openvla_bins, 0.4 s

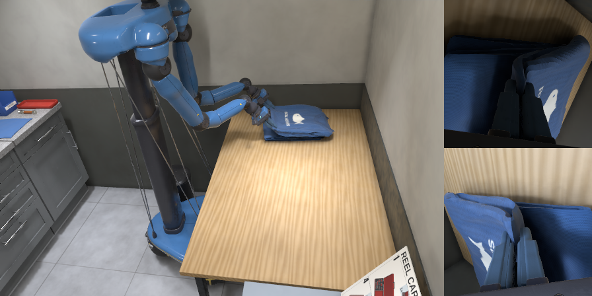R 285 -118 1878, 75 56 35, -66 58 48, 8. L 302 -244 2055, 75 57 34, 66 -59 -47, 7. Base. Camera 1096, -11 -82 -57

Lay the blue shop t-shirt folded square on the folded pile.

122 133 133 126 128 129 18 122 133 132 128 127 130 18 128 128 128
